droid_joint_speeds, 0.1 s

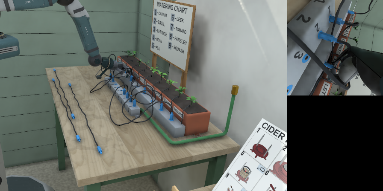R joints 31 71 91 -51 -71, 641 -377 904, 29 -84 -46, 95 31 3, 10, tips 18 29 107, 18 65 108, 6 43 73. Torso joints 771. Base. Camera -662 -1162 1427, 81 43 -39, 49 -87 6

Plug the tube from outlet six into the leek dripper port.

[-0.04, -0.66, 0.20, 1.29, 0.10, 0.89, -0.004, 0.011, -0.001, 0.000, 0.000, 0.000, 0.000, 0.000, 0.000, 0.000, 0.000, 0.000, 0.00]
